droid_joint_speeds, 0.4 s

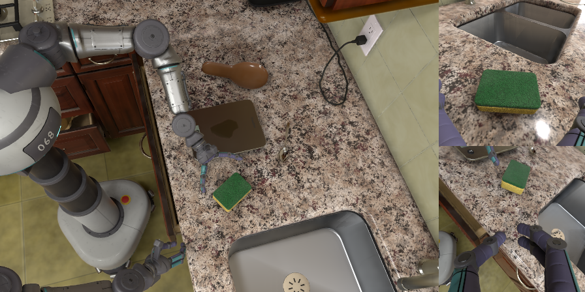R joints 103 35 46 79 -3 -29 -20, 449 -102 116, 29 72 -63, 95 -12 30, 11, tips 0 -12 96, 8 10 97, -8 10 97. L joints 84 39 63 89 -8 24 16, 491 113 79, 80 -39 -45, -44 -90 0, 83, tips 0 67 84, 8 -66 86, -8 -66 86. Torso joints 438. Camera 546 -205 978, -10 40 -91, 94 33 5

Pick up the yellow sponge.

[0.00, -0.01, 0.00, 0.00, 0.00, 0.00, 0.01, 0.87, 0.000, 0.000, 0.000, 0.000, 0.000, 0.000, 0.000, 0.000, 0.000, -0.08, -0.07, 0.05, -0.14, -0.05, -0.05, 0.03, 0.00, 0.000, -0.003, 0.001, 0.000, 0.003, 0.001, 0.000, 0.003, 0.001, 0.000]
